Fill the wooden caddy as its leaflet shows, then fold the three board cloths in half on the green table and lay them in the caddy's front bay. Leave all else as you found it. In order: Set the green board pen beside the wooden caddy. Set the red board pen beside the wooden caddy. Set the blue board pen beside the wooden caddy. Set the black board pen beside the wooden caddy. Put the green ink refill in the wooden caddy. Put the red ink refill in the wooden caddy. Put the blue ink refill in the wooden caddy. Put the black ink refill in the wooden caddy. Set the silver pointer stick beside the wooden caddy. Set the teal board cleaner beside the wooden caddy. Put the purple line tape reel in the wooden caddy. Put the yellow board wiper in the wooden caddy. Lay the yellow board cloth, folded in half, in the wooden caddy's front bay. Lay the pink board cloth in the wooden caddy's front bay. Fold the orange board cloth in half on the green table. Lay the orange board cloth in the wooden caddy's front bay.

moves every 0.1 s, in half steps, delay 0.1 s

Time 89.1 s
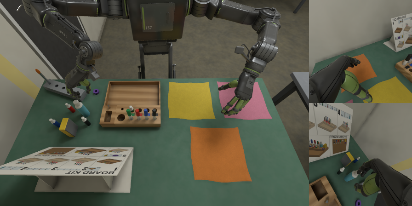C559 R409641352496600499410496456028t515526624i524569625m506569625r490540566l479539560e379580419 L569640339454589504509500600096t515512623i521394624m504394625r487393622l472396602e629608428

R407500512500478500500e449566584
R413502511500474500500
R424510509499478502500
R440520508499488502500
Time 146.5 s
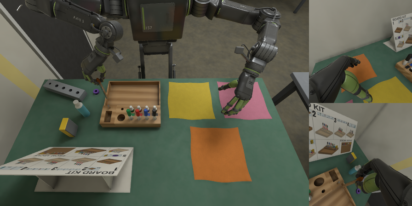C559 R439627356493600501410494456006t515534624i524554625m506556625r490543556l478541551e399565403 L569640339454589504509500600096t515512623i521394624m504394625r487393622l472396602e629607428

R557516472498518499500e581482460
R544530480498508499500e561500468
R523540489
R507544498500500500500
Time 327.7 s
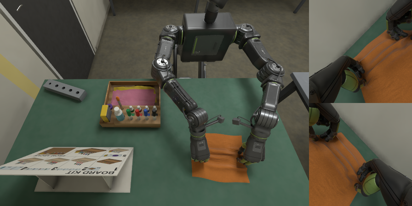C559 R547686292500600500519500402007t516532623i523562624m506547623r490540565l479539558e505637383 L595686290500600499522501597014t515473624i524439625m506448626r490460566l479461559e639645380

Rm499489494r500500497 Lt501486497i499505498m500504497r500500499l500500499
Rt501518492i500495498m499488494r500500497l501500498 Lt502475493i498510497m499509494r500500497l500500498
Rt500517493r500500497l500500498 Lt503469489i498513495m499511492l501500497
Rt500517493i500494499m499487494r500500497l500500498 Lm499509495r500500497
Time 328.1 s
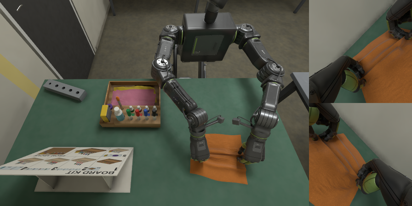C559 R547686292500600500519500402000t518539621i522555622m506547623r490540562l479540556e505637383 L595687290500600500522500597002t515465623i523444624m506452623r490460565l479461558e639645380

Rt500518493l500500498 Lr500500497l501499497
Rt500519493i499493498m499487493r500501497l500501498 Lt502482492r500500497
Rt500519492i498492497l500501498 Lt502481492i498508497m502508496r500500497l500500498
Rt500520492 Lr500500497l500500498
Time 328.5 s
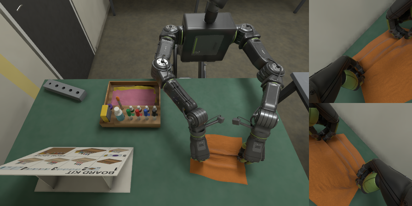C559 R547686292500600500519500402000t518540622i523555623m505546625r490540559l479540553e505637383 L595687290500600500522500597000t516460621i523446623m503454622r490460561l479460555e640646380

R502496504t500520491i498491497r500501499l500501499 L499494502i498509497l500500498
R501488506l500501499 L500484503t502481492m502509496r500499498l500499498
R500474507t500520491r500501499 L501472506m502509495
R497462508i499491496r500501499 L500462510t502480491i499510496r499499499l500499499
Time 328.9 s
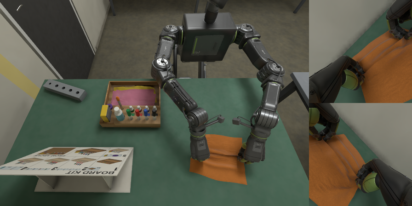C559 R547685292500600500519500402000t519540622i522555624m506545624r490542557l478542551e504637383 L595686290500600500522500597000t517459622i522446624m503454623r491460558l479460552e639645380

R499458509497500500500 L501458513497500500500i499511496m501510494r499499499l500499499
R499460512496500499500r499501499 L502458514494500501500
R499466509496500499500t499520491 L503468512m500511494r500499499
R500474507496500499500 L503476510497500500500t501479491r500499499
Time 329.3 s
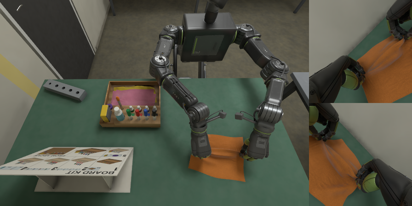C559 R546676294500600498519498402000t519541622i523555624m506543624r490543556l478542551e501632384 L595677292500600497522503597000t518459622i524446624m505454624r490458557l478458551e643641380

R499486504 L502486507i497511496
R499494504 Lm499512493
Lt500478490i497512495r500499500
Ri498490496
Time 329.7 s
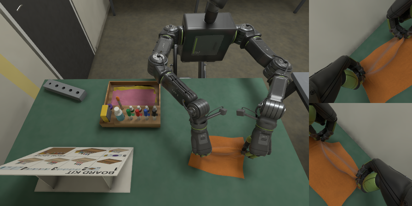C559 R546674294500600497519497402000t519541622i523555624m506543624r489543556l478542551e500632385 L595675293500600497522503597000t518459623i524446625m506454624r490458556l478458551e645640381

Li497512495
hold
L500496503t501477490
R501492506497500500500 L501490506498500499500m499512493
R501484508494500501500 L500482510496500499500
R499468514490500500500e480480510 L501468516490500500500i498513494
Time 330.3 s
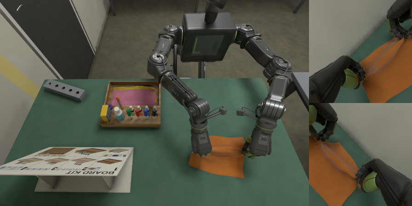C559 R546673295500600495519495402000t519541622i523555624m506543624r489543556l478542551e499631385 L595674294500600496522504597000t518459623i523446625m506454625r490457556l478458551e646639381

R499456522487500501500e473468517 L504456522484502501500
R500450527484500501500 L503448527483502500500
R500450527484500501500 L502450528484502501500t500477489i496513495
R500452524483500500500 L500450527484502501500
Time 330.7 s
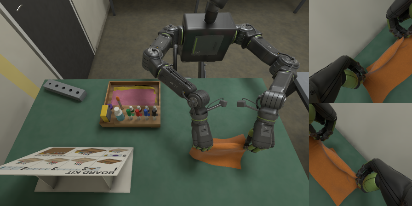C559 R546664299500599485519485403000t519541622i523555624m506543624r489543556l478542551e492624390 L596664298500599485523515596000t519459623i525446625m506455624r490457556l478458551e655636384

R501452526483500500500 L503450527483502500500
R500452527483500500500 L503452530481502499500
R500452527482500501500 L502454528481502499500
R500464520486500499500 L502464521487502501500t500476489
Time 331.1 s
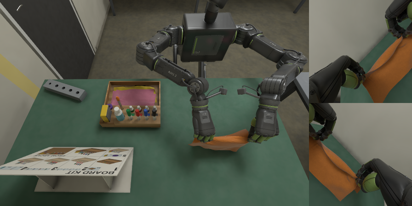C559 R546655303500596473519474405000t519541622i524555624m506543624r489543556l478542551e487621393 L596655302500596473525526593000t518459623i523446625m506455624r490457556l478458551e660634386

R501478513493500500500 L502478514492502501500
R501488506497500500500 L501488506i498514494
R500494503
hold
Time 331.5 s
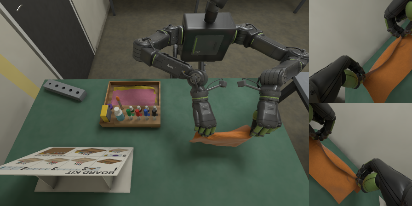C559 R546649306500594466519467408000t519541622i524555624m506543624r489543556l478542551e484619395 L596650305499594466526533591000t519459623i524446625m506455624r490457556l478458551e663633388

hold
R500498503
hold
hold
